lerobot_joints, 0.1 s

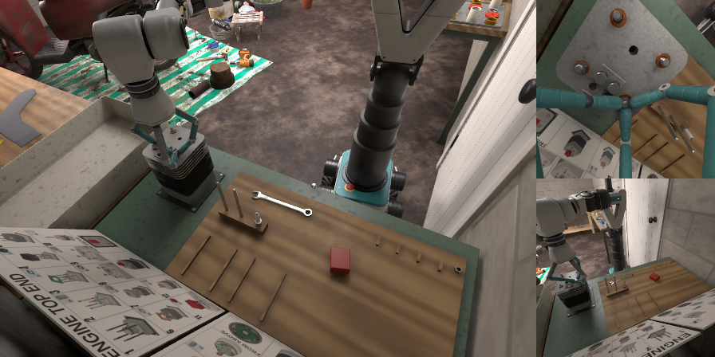R joints 75 72 -65 105 86 -99 -59, 537 -466 149, 0 0 -100, 0 100 0, 9, tips 0 -11 164, 10 7 167, -8 4 167. Torso joints 316. Base. Camera 905 -74 662, -57 -25 -78, -32 94 -7
{"j1.pos": 75.3, "j2.pos": 72.0, "j3.pos": -64.9, "j4.pos": 104.8, "j5.pos": 86.1, "j6.pos": -98.8, "j7.pos": -58.9, "grip.pos": 5, "thumb_x.pos": 0.0, "thumb_y.pos": -11.0, "thumb_z.pos": 163.8, "index_x.pos": 9.8, "index_y.pos": 7.4, "index_z.pos": 166.7, "middle_x.pos": -7.8, "middle_y.pos": 4.4, "middle_z.pos": 167.1, "t1.pos": 316.5, "forward.pos": 0.0, "left.pos": 0.0, "turn_left.pos": 0.0}

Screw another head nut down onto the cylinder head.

{"j1.pos": 75.3, "j2.pos": 72.0, "j3.pos": -64.9, "j4.pos": 104.9, "j5.pos": 86.1, "j6.pos": -98.8, "j7.pos": -82.9, "grip.pos": 8, "thumb_x.pos": 0.0, "thumb_y.pos": -13.9, "thumb_z.pos": 165.1, "index_x.pos": 10.6, "index_y.pos": 7.4, "index_z.pos": 166.6, "middle_x.pos": -8.8, "middle_y.pos": 4.8, "middle_z.pos": 166.9, "t1.pos": 316.2, "forward.pos": 0.1, "left.pos": -0.1, "turn_left.pos": 0.0}
